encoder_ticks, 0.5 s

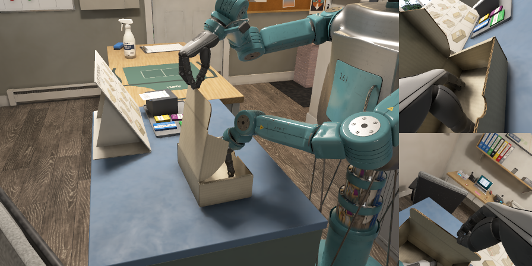R joints 81 11 -50 84 38 -94 52, 599 -35 1142, 4 14 -99, 100 3 5, 0, tips 15 41 124, 21 51 125, 4 46 123. L joints 67 16 -82 77 45 -49 29, 549 -14 866, 2 -1 -100, -77 64 -2, 96, tips 16 9 123, 21 -106 124, 4 -106 125. Torso joints 341. Base. Camera 808 801 1430, -23 -86 -45, -97 26 0
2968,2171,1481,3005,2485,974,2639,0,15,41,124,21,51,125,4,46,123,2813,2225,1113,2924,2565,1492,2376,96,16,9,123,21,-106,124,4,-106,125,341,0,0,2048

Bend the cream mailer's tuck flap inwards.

2914,2200,1464,3095,2457,974,2681,0,18,67,112,19,33,117,5,41,121,2809,2218,1109,2902,2579,1493,2365,96,17,7,123,21,-107,123,4,-101,126,340,0,0,2048
